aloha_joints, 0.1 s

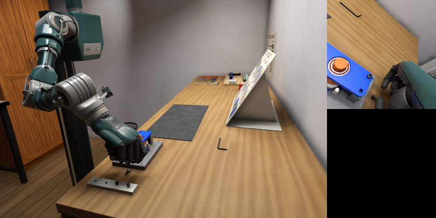R joints 21 38 14 72 45 -70 -26, 563 -489 28, -1 1 -100, 100 5 -1, 9, tips 18 30 107, 18 64 108, 6 44 72, -10 40 65, -22 40 57. Torso joints 712. Base. Camera 832 -896 318, -35 89 -30, 94 35 -6
[0.359, 0.661, 0.247, 1.254, 0.791, -1.223, -0.460, 0.09, 0.018, 0.030, 0.107, 0.018, 0.064, 0.108, 0.006, 0.044, 0.072, -0.010, 0.040, 0.065, -0.022, 0.040, 0.057, 0.712, 0.000, 0.000, 0.000]

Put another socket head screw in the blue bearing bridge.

[0.351, 0.650, 0.246, 1.234, 0.790, -1.194, -0.476, 0.10, 0.018, 0.030, 0.107, 0.018, 0.064, 0.108, 0.006, 0.045, 0.073, -0.010, 0.040, 0.066, -0.022, 0.040, 0.058, 0.712, 0.000, 0.000, 0.000]
